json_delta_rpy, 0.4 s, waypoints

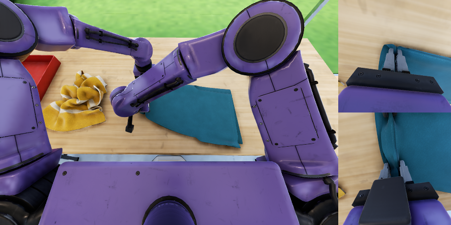R 386 119 20, 38 -7 -92, -1 -100 7, 30. L 522 106 18, 0 0 -100, -2 -100 0, 10. Base. Head 0 64. Camera 110 0 544, 44 0 -90, 0 -100 0

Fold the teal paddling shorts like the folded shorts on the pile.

{"right": {"position": {"x": 1.5, "y": -6.1, "z": -3.9}, "rotation": {"roll": -1.4, "pitch": 0.2, "yaw": 0.0}, "grip": 0.21}, "left": {"position": {"x": 0.6, "y": 0.0, "z": -3.2}, "rotation": {"roll": 0.0, "pitch": 0.2, "yaw": 0.0}, "grip": 0.06}, "head": {"pan": 0.0, "tilt": -0.1}}
